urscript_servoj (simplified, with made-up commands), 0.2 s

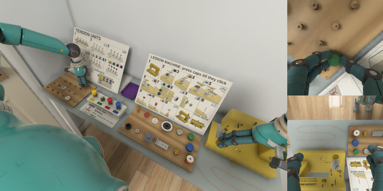R joints -52 104 90 105 -71 102 112, 355 -467 245, 0 0 -100, 0 100 0, 126, tips 0 -75 146, 12 74 147, -12 74 147. L joints 121 80 -123 98 -73 57 68, 500 364 21, 0 -1 -100, 80 60 0, 17, tips 0 18 145, 12 -16 146, -12 -16 147. Torso joints 423. Base. Camera 78 -225 656, 61 25 -75, 44 -90 6
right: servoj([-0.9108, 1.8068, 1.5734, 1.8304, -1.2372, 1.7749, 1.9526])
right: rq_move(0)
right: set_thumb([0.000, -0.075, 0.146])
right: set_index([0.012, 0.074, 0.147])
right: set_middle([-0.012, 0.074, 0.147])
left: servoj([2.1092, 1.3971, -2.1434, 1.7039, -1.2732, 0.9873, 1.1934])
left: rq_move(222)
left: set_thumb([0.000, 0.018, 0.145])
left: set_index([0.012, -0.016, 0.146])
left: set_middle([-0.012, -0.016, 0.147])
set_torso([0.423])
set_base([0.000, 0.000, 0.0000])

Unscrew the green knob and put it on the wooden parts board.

left: rq_move(251)
left: set_thumb([0.000, 0.015, 0.144])
left: set_index([0.012, -0.014, 0.145])
left: set_middle([-0.012, -0.013, 0.146])
set_base([0.000, 0.000, -0.0001])
